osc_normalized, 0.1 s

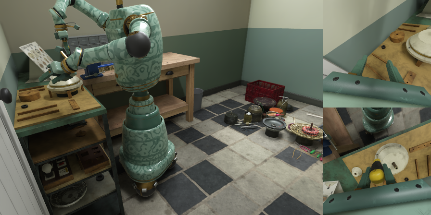R 393 -124 1068, -2 1 -100, 8 100 1, 32. L 525 192 993, 71 -53 -47, -71 -58 -41, 56. Base. Camera 487 1223 1237, -42 -80 -42, -87 49 -5

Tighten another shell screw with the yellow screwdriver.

[-0.003, 0.001, 0.016, -0.003, 0.002, 0.162, 1.00, 0.000, 0.000, 0.000, 0.000, 0.000, 0.000, -0.01, 0.000, 0.000, 0.000]
